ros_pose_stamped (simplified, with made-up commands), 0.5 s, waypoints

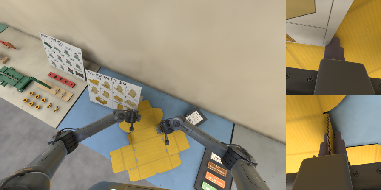R 296 -125 24, -2 6 -100, 37 -93 -6, 7. L 385 70 29, 23 -11 -97, -24 -97 5, 0. Base. Camera 216 6 944, 36 4 -93, 10 -99 0
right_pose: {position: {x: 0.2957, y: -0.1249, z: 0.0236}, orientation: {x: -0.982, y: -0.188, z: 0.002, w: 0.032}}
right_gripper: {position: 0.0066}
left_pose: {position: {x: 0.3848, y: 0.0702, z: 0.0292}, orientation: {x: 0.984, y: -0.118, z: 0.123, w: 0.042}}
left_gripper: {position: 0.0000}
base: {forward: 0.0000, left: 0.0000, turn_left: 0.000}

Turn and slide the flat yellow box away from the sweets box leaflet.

right_pose: {position: {x: 0.2958, y: -0.1248, z: 0.0239}, orientation: {x: -0.982, y: -0.184, z: -0.003, w: 0.032}}
right_gripper: {position: 0.0215}
left_pose: {position: {x: 0.3844, y: 0.0590, z: 0.0379}, orientation: {x: 0.982, y: -0.140, z: 0.124, w: 0.034}}
base: {forward: 0.0000, left: -0.0001, turn_left: 0.000}
